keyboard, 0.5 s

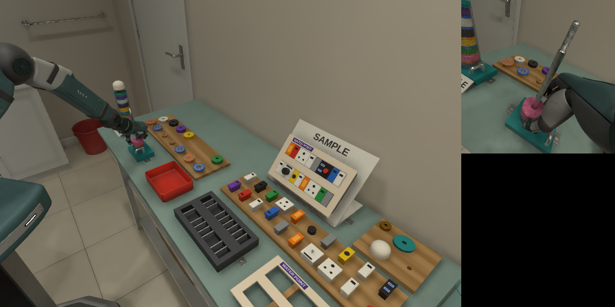R -416 648 1025, -26 92 29, 75 0 66, 35, tips 15 12 124, 15 81 126, 6 43 74. Base. Camera 718, -1 58 81, 100 1 0

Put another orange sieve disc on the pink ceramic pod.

> d36 r20 s27 e4 z3 thumb 1 -2 0 index 0 2 0
